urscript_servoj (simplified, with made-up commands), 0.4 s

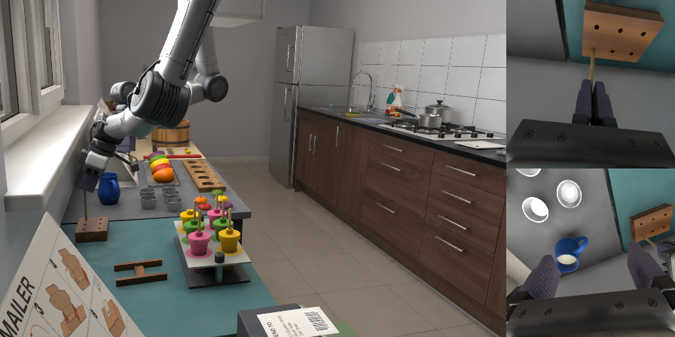R joints -20 18 -19 117 17 -87 35, 244 -183 985, 1 15 -99, 18 97 15, 94. L joints 21 10 -78 80 2 -69 73, 353 -24 911, 37 -3 -93, 9 100 1, 5. Torso joints 666. Base. Camera 265 1199 1262, -30 -92 -24, -95 30 4
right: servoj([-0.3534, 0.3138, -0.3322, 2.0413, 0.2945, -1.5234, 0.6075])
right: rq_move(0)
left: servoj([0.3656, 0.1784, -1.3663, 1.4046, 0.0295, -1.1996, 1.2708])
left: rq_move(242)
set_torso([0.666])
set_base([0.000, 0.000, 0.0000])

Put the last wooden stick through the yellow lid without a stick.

right: servoj([-0.3552, 0.3132, -0.3331, 2.0438, 0.2936, -1.5247, 0.6086])
left: servoj([0.3672, 0.2497, -1.3701, 1.6175, 0.0439, -1.3436, 1.2784])
left: rq_move(255)
set_base([0.000, 0.000, -0.0004])
